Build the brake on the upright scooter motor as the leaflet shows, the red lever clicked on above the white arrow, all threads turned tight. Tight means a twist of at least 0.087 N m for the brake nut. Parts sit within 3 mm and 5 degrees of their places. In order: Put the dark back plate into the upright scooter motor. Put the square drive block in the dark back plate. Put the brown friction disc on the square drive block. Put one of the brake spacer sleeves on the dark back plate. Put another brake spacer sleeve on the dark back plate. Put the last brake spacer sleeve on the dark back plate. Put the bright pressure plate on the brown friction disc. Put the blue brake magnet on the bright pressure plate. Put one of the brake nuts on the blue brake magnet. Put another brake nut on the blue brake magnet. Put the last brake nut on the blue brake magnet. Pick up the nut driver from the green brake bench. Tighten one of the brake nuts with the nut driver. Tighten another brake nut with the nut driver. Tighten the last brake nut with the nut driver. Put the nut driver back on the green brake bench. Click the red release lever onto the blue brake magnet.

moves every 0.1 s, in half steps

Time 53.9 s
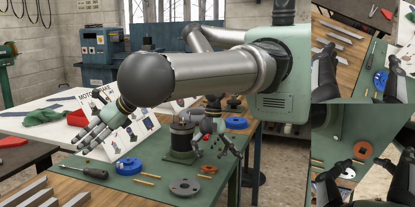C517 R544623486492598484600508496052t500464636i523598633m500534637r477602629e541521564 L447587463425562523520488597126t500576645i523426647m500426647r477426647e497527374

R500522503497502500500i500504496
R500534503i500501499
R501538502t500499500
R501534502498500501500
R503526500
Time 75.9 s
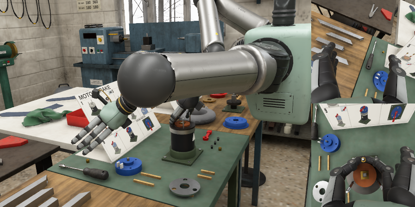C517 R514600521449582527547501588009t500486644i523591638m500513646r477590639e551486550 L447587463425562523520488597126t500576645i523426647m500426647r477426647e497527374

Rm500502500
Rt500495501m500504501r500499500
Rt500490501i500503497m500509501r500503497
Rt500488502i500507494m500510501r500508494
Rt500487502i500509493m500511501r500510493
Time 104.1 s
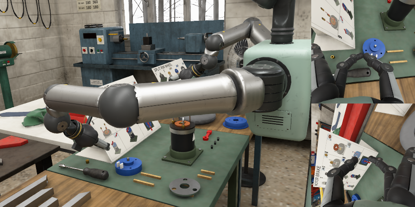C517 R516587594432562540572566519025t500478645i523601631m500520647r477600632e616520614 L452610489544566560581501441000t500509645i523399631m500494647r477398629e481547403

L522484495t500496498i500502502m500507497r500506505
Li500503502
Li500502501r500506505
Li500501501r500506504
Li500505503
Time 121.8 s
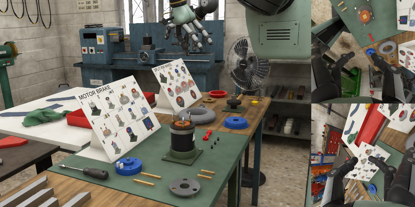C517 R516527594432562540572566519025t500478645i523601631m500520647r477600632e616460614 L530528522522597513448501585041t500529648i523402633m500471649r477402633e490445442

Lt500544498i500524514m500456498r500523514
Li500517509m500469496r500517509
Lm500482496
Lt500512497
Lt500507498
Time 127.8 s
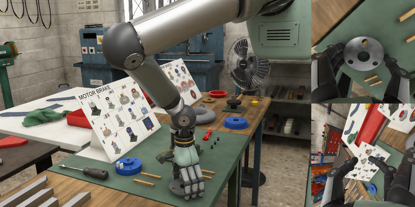C517 R516527594432562540572566519025t500478645i523601631m500520647r477600632e616460614 L519633458500600500462500593098t500560645i523446647m500445646r477443646e485516406

Lt500501500i500505500r500506500
Li500505500r500505500
Li500505500r500505500
Li500499500r500505500
Li500499500r500505500
Lt500496500i500501500r500501500
Lt500491500i500504500m500504500r500502500
Lt500487501i500506500m500506501r500505500
Lt500486501i500507500m500507501r500508500
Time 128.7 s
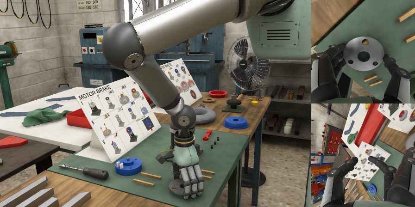C517 R516527594432562540572566519025t500478645i523601631m500520647r477600632e616460614 L519633458500600500462500593096t500559645i523451646m500445646r477451646e485516406

Li500507500m500507501
L503488497t500485500i500508500m500508500r500509500
L502470499
L501448502500506500500
L501426502500514500500
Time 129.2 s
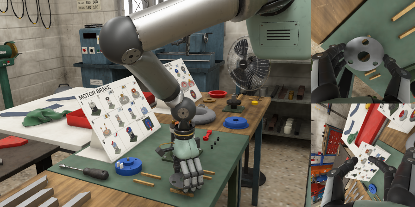C517 R516527594432562540572566519025t500478645i523601631m500520647r477600632e616460614 L519625458500600500465500594095t500558644i523451646m500446646r477451646e484513405

L502412506500522500500e487446506
L503404513500526500500e485440516
L503400521498528501500e481438527
L503398531499528498500e483436538
L505404543499528498500
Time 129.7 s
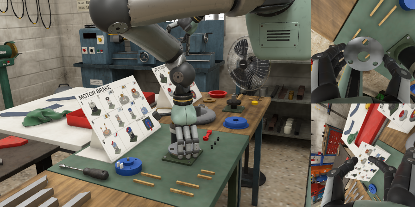C517 R516527594433562540572566519025t500478645i523601631m500520647r477600632e616460614 L519599464500600500490500599095t500558644i523451646m500446646r477451646e480497409

L507410557499528498500
L507424570500528500500
L507438583500528500500e494448589
L508452593500528500500e504436610
L507468601500528500500e511448612
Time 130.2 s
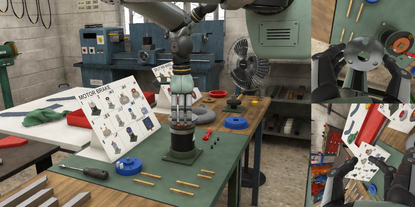C517 R516527594432562540572566519025t500478645i523601631m500520647r477600632e616460614 L520582485500600500516500599095t500558644i523451646m500446646r477451646e478481432

L507486601500528500500e515480598
L509500603500528500500e518500595
L508512599500528500500e520510588
L507522591502526499500e523514580
L507528576502524499500e523518567
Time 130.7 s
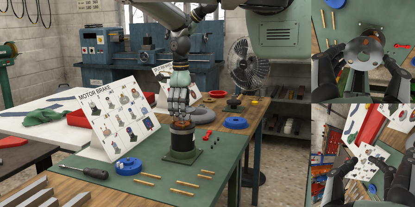C517 R516527594432562540572566519025t500478645i523601631m500520647r477600632e616460614 L522585512501600498541501591095t500558644i523451646m500446646r477451646e483480458

L503526553503518500500e516520544
L501520526503510500500e511520522
L500508506e504508507
R500496494
hold
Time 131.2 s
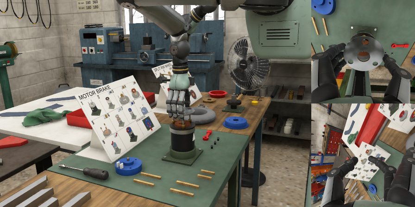C517 R516527594432562540572566519025t500478645i523601631m500520647r477600632e616459614 L522589518501600499547500588095t500558644i523451646m500446646r477451646e486483464

hold
L502496499
L502498499
L502514496500500503500
L502530493500498503500
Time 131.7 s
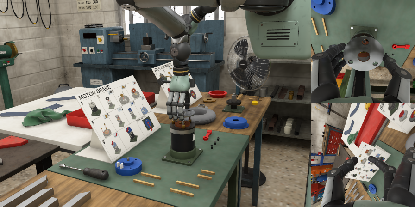C517 R516527595432562540572566519025t500478645i523601631m500520647r477600632e616460614 L522592518500600499547501588095t500558644i523451646m500446646r477451646e486484465

L503536495
L502532496501500502500
L500520497
hold
hold
hold
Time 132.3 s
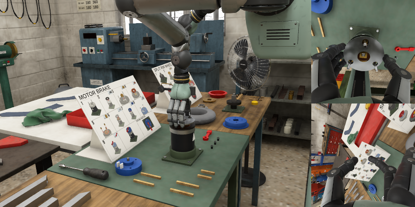C517 R516527594432562540572566519025t500478645i523601631m500520647r477600632e616460614 L522598518499600499546501589095t500558644i523451646m500446646r477451646e486489466

hold
hold
L500496494
hold
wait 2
L502502499
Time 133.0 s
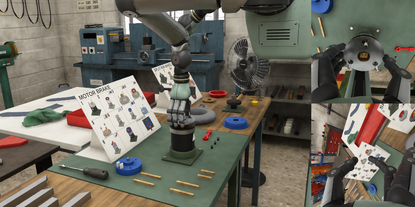C517 R516527594432562540572566519025t500478645i523601631m500520647r477600632e616460614 L522598518499600499546501589095t500558644i523451646m500446646r477451646e486489466

L502506499500500497500
L502508496
L500508497
L500504497
hold
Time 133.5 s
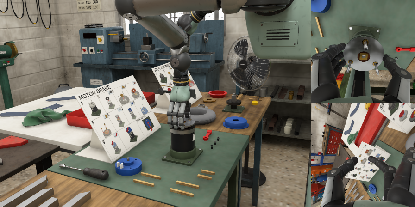C517 R516527594432562540572566519025t500478645i523601631m500520647r477600632e616460614 L522600518500600499546500589095t500558644i523451646m500446646r477451646e486490466

hold
L502498496t500489501i500506500m500506500r500506500
Lt500496500i500502500m500502500r500502500
Lt500501500i500499500m500499500r500499500
hold
Li500499500m500499500r500499500
Lt500501500i500499500m500499500r500499500
Lt500503500i500497500m500497500r500497500
Lt500505500i500492500m500494500r500492500
Lt500506500i500488500m500492500r500489500
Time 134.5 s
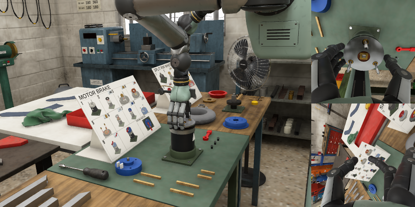C517 R516527594432562540572566519025t500478645i523601631m500520647r477600632e616460614 L522600518500600499546500589104t500563644i523446646m500441646r477446646e486490466

Lt500507500i500487500m500490500r500487500
Lt500505501i500491500
Li500495500m500497500
Lt500500501r500498500
hold
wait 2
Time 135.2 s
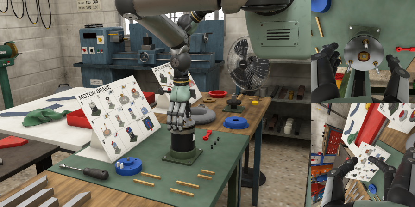C517 R516527594432562540572566519025t500478645i523601631m500520647r477600632e616460614 L522600518500600499546500589119t500569645i523433647m500432646r477433646e486490466

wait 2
L502494499
L502474499
L500452497
L497436497
L491430492500498500500
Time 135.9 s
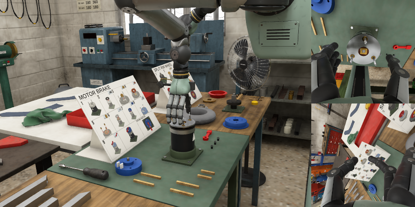C517 R516527595432562540572566519025t500478645i523601631m500520647r477600632e616460614 L522591518500600500546500589119t500569645i523433647m500432646r477433646e485485464

L462440480500494500500
L429458466500492500500
L408482457500490500500
L399500452500490500500
L401516455500490500500e484498435
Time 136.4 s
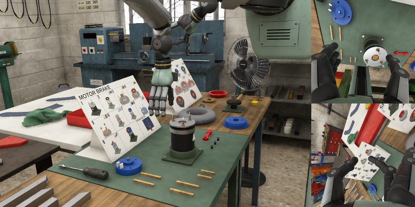C517 R516527594432562540572566519025t500478645i523601631m500520647r477600632e616460614 L503583509500600500540500592119t500569645i523433647m500432646r477433646e480478447

L406526457500490500500
L408538457498490501500
L415550459498490501500
L423562465501490502500
L432572466501490502500
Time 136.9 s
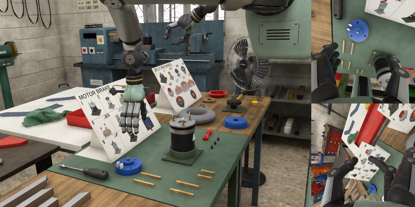C517 R516527594432562540572566519025t500478645i523601631m500520647r477600632e616460614 L478595499501600499531501595119t500569645i523433647m500432646r477433646e478484436

L445582473501490502500
L463586481501490502500
L481572490501492502500
L495552494501494502500
L500526497
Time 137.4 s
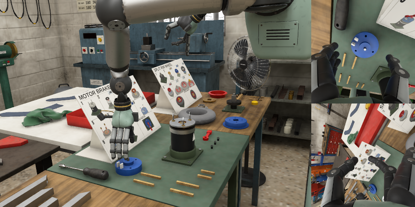C517 R516527594432562540572566519025t500478645i523601631m500520647r477600632e616460614 L469615494501600500523500597119t500569645i523433647m500432646r477433646e478496436

L502506499
hold
hold
L503522500
L505546503
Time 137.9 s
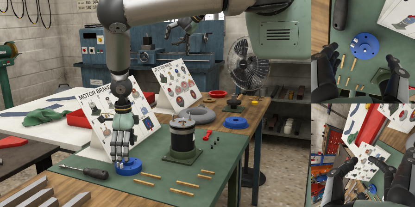C517 R516527594432562540572566519025t500478645i523601631m500520647r477600632e616460614 L469616494500600500523500597119t500569645i523433647m500432646r477433646e479498437

L507558505
L504554505e511550519
L503544500e510544512
L503534497e509532511
L503518497
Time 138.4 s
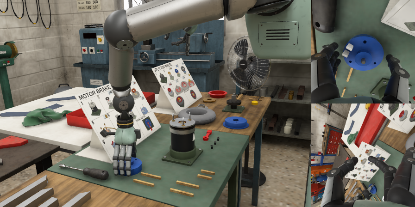C517 R516527594432562540572566519025t500478645i523601631m500520647r477600632e616460614 L470631496500600500523500597119t500569645i523433647m500432646r477433646e481509441

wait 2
L500498497t500498500i500502500m500503500r500502500
Lt500495500i500505500m500506500r500505500
Li500505500m500506500r500505500
Li500505500m500506500r500505500
Lt500498500i500505500m500506500r500505500
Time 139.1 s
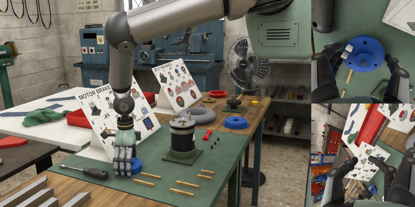C517 R516527594432562540572566519025t500478645i523601631m500520647r477600632e616460614 L470632495500600500523500597108t500564645i523438647m500439646r477438647e481509441

Lt500498500i500505500m500506500r500505500
Lt500497500i500505500m500506501r500505500
Lt500497499i500505500m500506500r500505500
Lt500496499i500505500m500501500r500505500
Lt500496500i500505500r500505500
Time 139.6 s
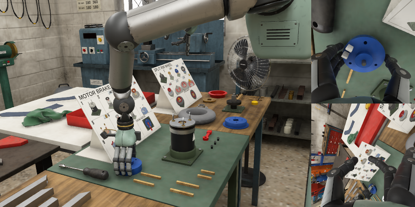C517 R516527594432562540572566519025t500478645i523601631m500520647r477600632e616460614 L470632495500600500523500597098t500560645i523446647m500445646r477446646e481509441

Lt500501500i500505500r500505500
Lt500501500i500505500r500505500
Li500505500r500505500
Lt500496500i500501500m500502500r500501500
Lt500487501i500504500m500506501r500504500
Lt500479501i500509500m500510501r500509500
